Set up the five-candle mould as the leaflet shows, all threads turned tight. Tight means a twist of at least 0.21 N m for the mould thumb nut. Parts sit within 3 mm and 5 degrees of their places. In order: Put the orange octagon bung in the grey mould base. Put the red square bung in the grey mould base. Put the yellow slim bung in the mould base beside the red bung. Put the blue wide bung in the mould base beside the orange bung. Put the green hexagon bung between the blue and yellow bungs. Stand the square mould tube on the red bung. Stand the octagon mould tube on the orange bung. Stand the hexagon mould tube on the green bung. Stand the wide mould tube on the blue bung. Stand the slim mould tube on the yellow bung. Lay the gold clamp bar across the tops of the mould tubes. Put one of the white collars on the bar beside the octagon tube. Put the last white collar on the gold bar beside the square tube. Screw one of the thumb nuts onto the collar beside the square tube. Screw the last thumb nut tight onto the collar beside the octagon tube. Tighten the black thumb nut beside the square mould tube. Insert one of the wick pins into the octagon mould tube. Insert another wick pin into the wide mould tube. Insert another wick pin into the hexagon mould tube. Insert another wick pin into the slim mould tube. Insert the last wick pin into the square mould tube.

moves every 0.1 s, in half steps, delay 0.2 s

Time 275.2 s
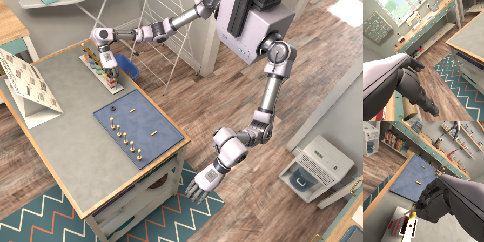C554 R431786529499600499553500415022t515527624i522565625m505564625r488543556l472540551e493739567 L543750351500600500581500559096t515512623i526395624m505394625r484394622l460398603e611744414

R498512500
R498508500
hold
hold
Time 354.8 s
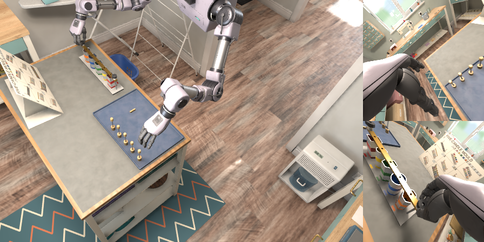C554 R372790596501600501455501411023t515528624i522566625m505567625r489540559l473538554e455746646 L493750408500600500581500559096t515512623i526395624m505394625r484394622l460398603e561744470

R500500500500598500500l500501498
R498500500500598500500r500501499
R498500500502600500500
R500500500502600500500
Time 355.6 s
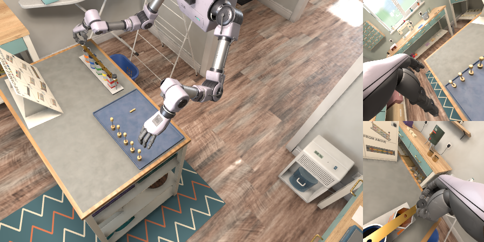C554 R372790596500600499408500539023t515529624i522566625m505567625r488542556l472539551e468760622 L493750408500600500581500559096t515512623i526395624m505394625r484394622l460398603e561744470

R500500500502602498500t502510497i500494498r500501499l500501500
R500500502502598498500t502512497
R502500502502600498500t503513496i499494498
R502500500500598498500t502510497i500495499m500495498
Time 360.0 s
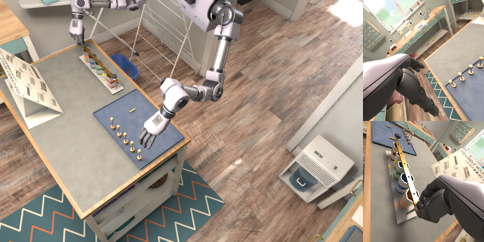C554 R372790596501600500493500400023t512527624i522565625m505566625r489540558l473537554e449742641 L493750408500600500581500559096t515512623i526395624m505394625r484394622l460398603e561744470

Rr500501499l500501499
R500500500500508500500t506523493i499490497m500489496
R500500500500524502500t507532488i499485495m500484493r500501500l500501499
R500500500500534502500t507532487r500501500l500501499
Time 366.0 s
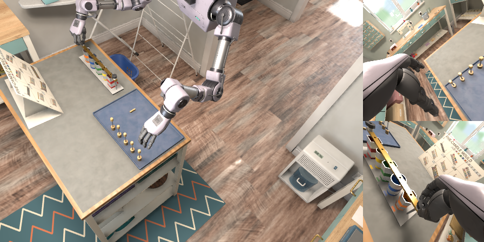C554 R373790596501600500458500409021t510529624i522564624m505566625r488541558l473538554e456746647 L493750408500600500581500559096t515512623i526395624m505394625r484394622l460398603e561744470

Rt511532487r500501498l500501498
R494498502
R494498502500504500500
R494498502500516500500t512532487i499487496r500501499l500501499
R496500502502530500500
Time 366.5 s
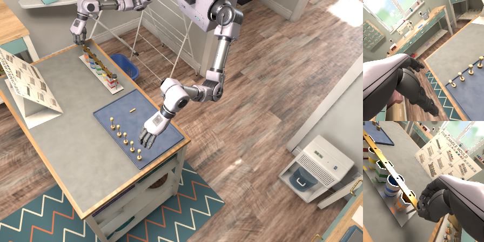C554 R373790596500600500455500411021t510530624i522564624m505566625r488542556l472539552e457746648 L493750408500600500581500559096t515512623i526395624m505394625r484394622l460398603e561744470

R496500502502536500500
R496500502500538502500
R496500502500538502500
R496500502500536500500
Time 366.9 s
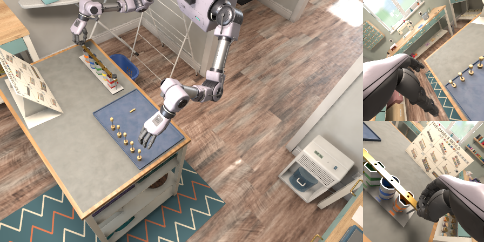C554 R372790596501600500438500422021t513529624i522565625m505566625r488543555l472540551e459748648 L493750408500600500581500559096t515512623i526395624m505394625r484394622l460398603e561744470

R496500502502524500500t511531487
hold
hold
R496500504500516500500
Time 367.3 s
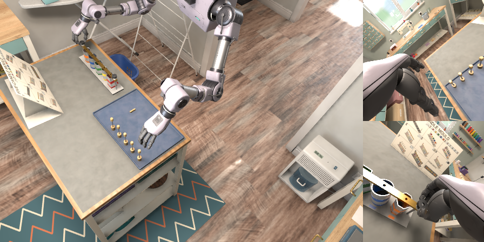C554 R372790596500600500424500435021t512529624i522564625m505566625r488543555l472540551e463752647 L493750408500600500581500559096t515512623i526395624m505394625r484394622l460398603e561744470

R498500504500532500500
R498500504502538500500t512532487
R498500504502538500500
R498500504502538502500
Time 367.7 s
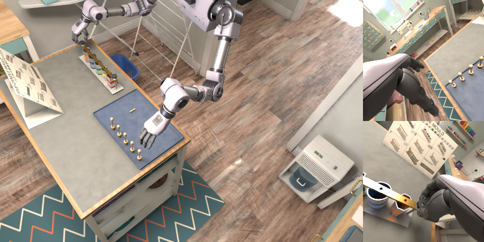C554 R372790596500600499416500446021t513529624i522565625m505566625r488543555l472540551e464753646 L493750408500600500581500559096t515512623i526395624m505394625r484394622l460398603e561744470

R498500504502536502500
R498500506502524500500t504528488i499488496
Rt497520491m500482492
Rt492514494i499493498m500487495
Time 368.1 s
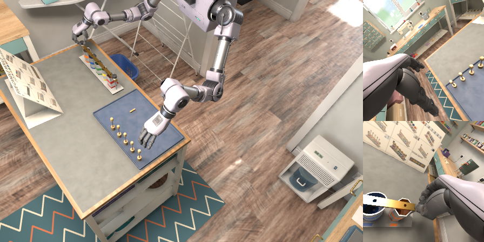C554 R373790595500600499405499469011t525538622i522561624m505566625r488543555l472540551e467757640 L493749407500600500581500559096t515512623i526395624m505394625r484394622l460398603e561744470

Rt492512494
Rt495512495i500494498m500488496
R498500514504496500500t494505498i500499499m500492497r500499503l500499502
R498500514504492500500t493491502i501506500m500500499r500497506l501498505
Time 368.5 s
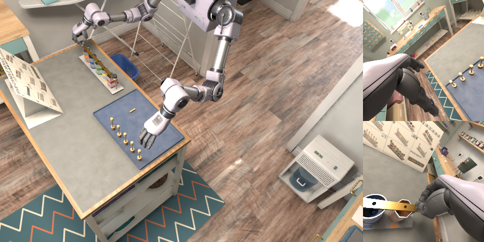C554 R372790595500600499404499470005t526542621i522559624m505566625r488543555l472540551e468757638 L493749407500600500581500559096t515512623i526395624m505394625r484394622l460398603e561744470

R498500514502490498500t492481504i501511501m500505500r500499507l501498506
R498500514502490498500t491479504i501511502m500506500r500499506l500498506
R498500512502490500500t490480503m500505500r500499505l500500504
R500500502500486500500t492491500i500502500m500502500r500499503
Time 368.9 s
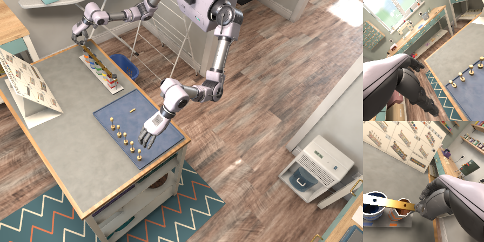C554 R372790596500600500406500465023t523531623i522568625m505569625r489541562l473538557e467757640 L493749407500600500581500559096t515512623i526395624m505394625r484394622l460398603e561744470

R500500500500470500500t497499500
R500500502500452500500t499503500
R500500500500434498500t501503500
R500500500500418498500
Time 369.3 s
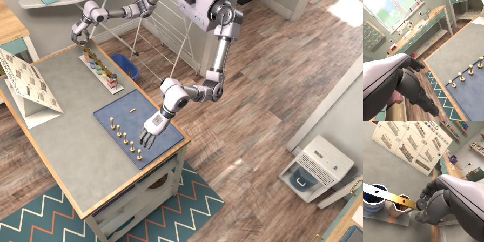C554 R372790597500600500414500449038t514519625i523572625m505572625r489540566l473538560e466755644 L493750408500600500581500559096t515512623i526395624m505394625r484394622l460398603e561744470

R500498500500412500500
R500498500498414500500t500502500i500499500m500499500
R500498498498426498500t500506500i500496500m500495500
R498498500500442498500t500509500i499492500m500492500
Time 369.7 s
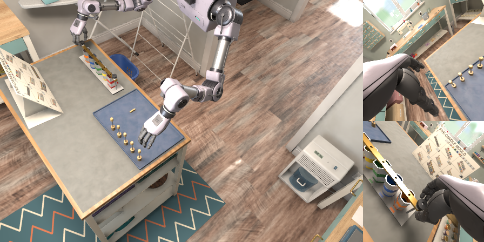C554 R372790597500600501458501409036t515521625i523572625m505572625r489540566l473538560e457747648 L493750408500600500581500559096t515512623i526395624m505394625r484394622l460398603e561744470

R500500500500466500500t500505500i500496500m500495500
Ri500496500m500501500
Rt501512497i500496499m500496499r500500499l500500499
Rt502524492i499490497m500489496r500500497l500500497
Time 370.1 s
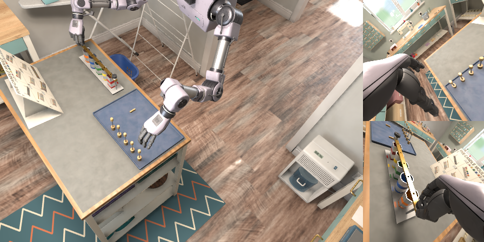C554 R372790597500600500493500400025t515526625i522567625m505567625r489540566l473538560e449742641 L493750408500600500581500559096t515512623i526395624m505394625r484394622l460398603e561744470

R500500500500502500500t502528490i499487496m500487495
R500500498500516500500i499487496r500500497l500500498
R500500498500528500500t502528490i499486496m500486495r500500497l500500498
R498500500500534500500t503528489l500500498
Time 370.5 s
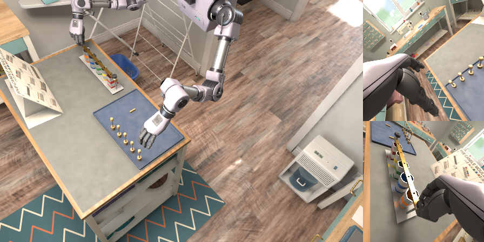C554 R372790597500600500491500400022t515529624i522566625m505566625r489540563l473538557e449742641 L493750408500600500581500559096t515512623i526395624m505394625r484394622l460398603e561744470

R498500500500536500500t505530488i499486496m500485494r500500497l500500498
R498500500500536500500t506532487i499486495m500484493l500501498
R496500500498532500500t508532487r500501497l500501498
R496500500500520502500l500501498
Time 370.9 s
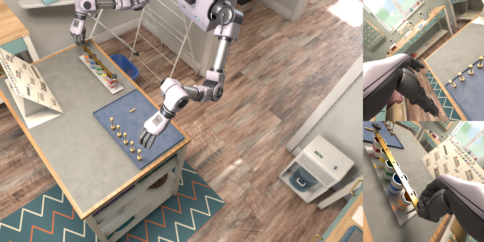C554 R373790596500600500466501406021t511529624i522564625m505566625r489540559l473538554e454745646 L493750408500600500581500559096t515512623i526395624m505394625r484394622l460398603e561744470

R496498500500508502500
Rt512531488r500501499l500501498
hold
R494498502500504500500t512530488i499488496m500485494r500501499l500501499
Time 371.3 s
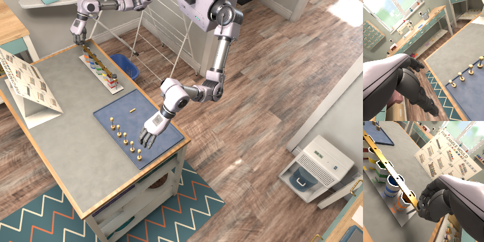C554 R373790596500600500455500411020t509529624i522563625m505566625r488541557l472539552e457747648 L493750408500600500581500559096t515512623i526395624m505394625r484394622l460398603e561744470

R494498502500516500500
R496500502502530500500t512529488i499489496m500486494r500501499
R496500502502536502500
R496500502500538502500
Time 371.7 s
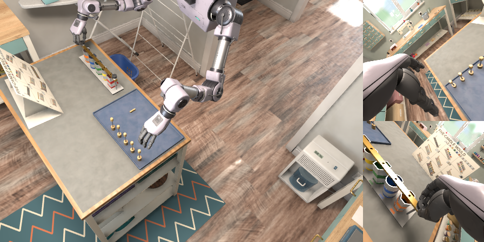C554 R373790596501600500449500414021t511529624i522564625m505566625r488542556l472540551e457747648 L493750408500600500581500559096t515512623i526395624m505394625r484394622l460398603e561744470

R496498502500538500500t513532487i499487496m500485494
R494498504502536500500m500484493
R492498506502524502500
Rt499525489m500482492
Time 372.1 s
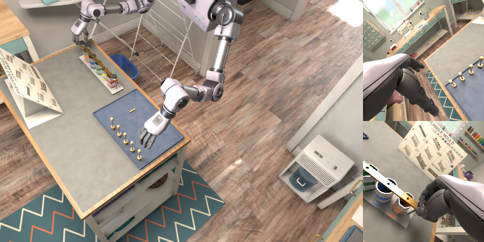C554 R373790595501600499428500430017t519532624i522561624m505567625r488543555l472540551e462750648 L493750407500600500581500559096t515512623i526395624m505394625r484394622l460398603e561744470

Rt495522490m500485494
Rt494517492m500486495
Rt496516493i500493497m500487495
R492498514502496500500t495508497i500498499m500491497r500499502l500499502
R492498514502492500500t494493501i501507501m500500499r500499505l500499504
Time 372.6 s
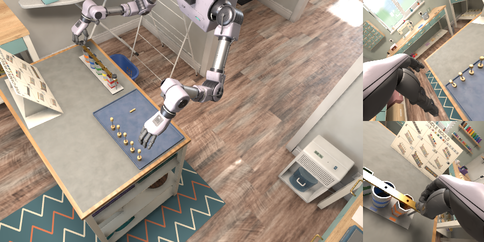C554 R373790595500600499424499435006t525541621i522558623m505566625r488543555l472540551e463752646 L493749407500600500581500559096t515512623i526395624m505394625r484394622l460398603e561744470

R492498514504492500500t493482503i501512502m500505500r500498509l501497506
R492498512504490500500t492481503i501512501m500506500r500498508l501498506
R494498510502490500500t490482503i501508501m500505501
R498500502500486500500t493492501i500502501l500500502
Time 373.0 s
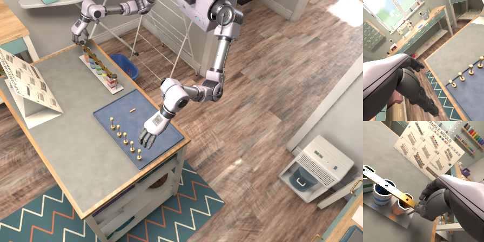C554 R373790596500600500427500432024t522530623i522568625m505569625r489541563l473538556e462751647 L493749408500600500581500559096t515512623i526395624m505394625r484394622l460398603e561744470

R502502498500472500500t497500500m500500501r500500501
R500500500500456500500i500499500m500499500
R500500502500440500500t501503500
R500498500500428500500t501503500i500496500m500497500
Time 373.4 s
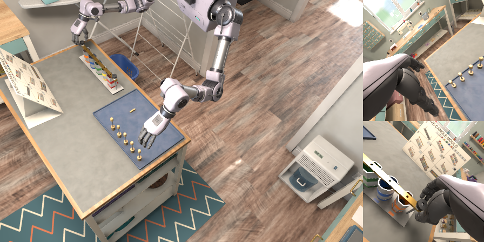C554 R372790597500600500444500417037t514520625i523572626m505572626r489540566l473537559e459748648 L493750408500600500581500559096t515512623i526395624m505394625r484394622l460398603e561744470

R500498498500432500500t501506500i499494500m500494500
R500498498500448500500i499494500
R502500500500470500500t500505500i499493500m500494500
Rt500501500i500497500m500497500
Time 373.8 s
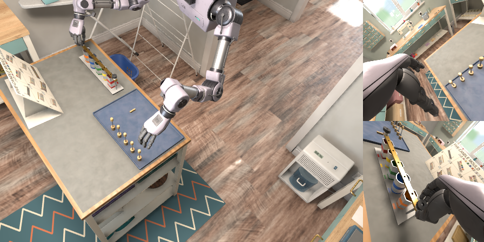C554 R372790596500600500484500401028t515525625i522567626m505568626r489540566l473537559e452744644 L493750408500600500581500559096t515512623i526395624m505394625r484394622l460398603e561744470

R500500500500498498500t500511497i500494498m500495498r500500499
Rt501522493i499490496m500491495r500500497l500500498
Rt503530489i499485495m500487494
R500500500500504500500i499485495m500486494r500500497l500500497
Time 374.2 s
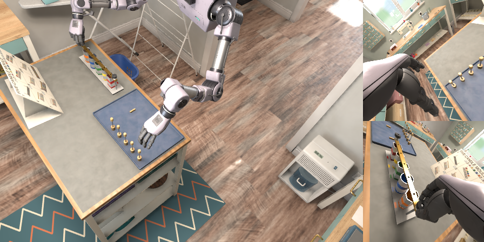C554 R372790596501600500493500400023t515527624i522565626m505565626r489540566l473537559e449742641 L493750408500600500581500559096t515512623i526395624m505394625r484394622l460398603e561744470

R498500500500516502500t503530489i499484495m500485494r500500497
R498500500500528502500t503530488r500500497l500500498
R498498500500534500500t503531487i499484494m500484493r500500497l500500498
R496498502500536500500t504531488r500501497l500500498
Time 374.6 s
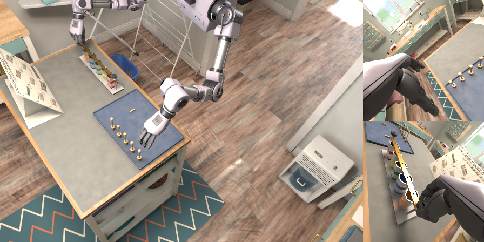C554 R373790596500600500485500401021t515528624i522564625m505565625r489540561l473537556e450743642 L493750408500600500581500559096t515512623i526395624m505394625r484394622l460398603e561744470

R496500502500536502500t506530489i499485495r500501497l500501498
R496498502500534502500i499486496m500484494l500501498
R494498502500522500500t509529489i499487496m500485494r500501498
Rt510528490i499488496l500501499
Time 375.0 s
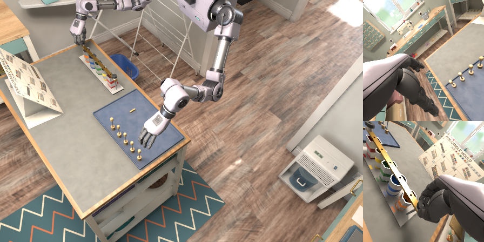C554 R373790596500600500461500408021t510528624i522562625m505565625r488541558l473538553e455746647 L493750408500600500581500559096t515512623i526395624m505394625r484394622l460398603e561744470

Rt511525491i499489496m500486494r500501499l500501499
Rt511524492i499490496m500487495r500501499
R496500504500504502500t510523493i499490497m500488495l500501499
R496500504502516502500
R496500504502530500500t509525492m500487495
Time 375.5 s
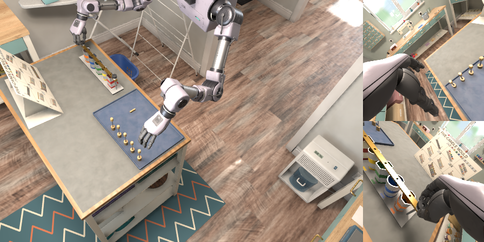C554 R373790596501600500455500411021t512528624i522563625m505565625r488542556l472539552e456746647 L493750408500600500581500559096t515512623i526395624m505394625r484394622l460398603e561744470

R496500502500536500500i499488496
R496500504500538500500
R496498504502540502500
R494498506502536502500
